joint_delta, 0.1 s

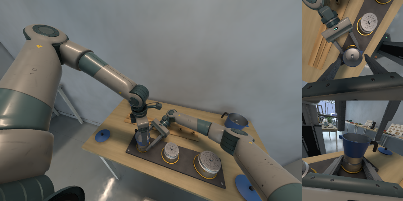R joints 63 9 -91 70 -42 75 -99, 429 153 41, -75 57 -35, 60 80 0, 74. L joints 117 33 -125 135 -87 61 -144, 427 154 149, 0 -1 -100, -85 -53 0, 96. Torso joints 754. Base. Camera 138 24 640, 75 21 -63, 26 -96 0

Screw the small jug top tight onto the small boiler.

R500500500499500500500490 L504493494498503496860500 B500500500
